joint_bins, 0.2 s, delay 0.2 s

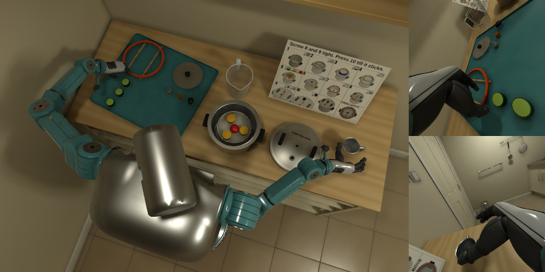R joints 4 4 37 105 -27 -45 104, 422 -603 156, 84 -29 -45, -33 -94 0, 92, tips 15 -7 124, 21 101 125, 4 100 125. L joints 51 68 -66 73 109 -39 -66, 499 466 91, 15 14 -98, -67 74 0, 26, tips 15 -18 125, 15 -76 126, 6 -44 74. Torso joints 418. Base. Camera -42 -202 1395, 27 14 -95, 32 -95 -5

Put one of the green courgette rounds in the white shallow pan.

128 128 128 128 128 128 128 247 128 128 128 128 128 128 128 128 128 122 123 130 121 132 132 120 93 128 130 128 128 127 128 128 128 128 128 128 128 128
